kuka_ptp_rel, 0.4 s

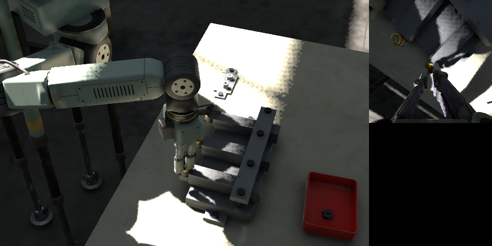R joints 69 111 -75 113 -65 95 -20, 641 -55 89, 0 0 -100, 92 -38 0, 8. Torso joints 583. Base. Camera 1134 -553 895, -50 51 -70, 72 70 0

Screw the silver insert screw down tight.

PTP_REL {A1 -0.11, A2 0.20, A3 0.28, A4 0.51, A5 0.60, A6 -0.05, A7 51.86}
GRIP(0.0)
SET_torso({t1 -1.2})
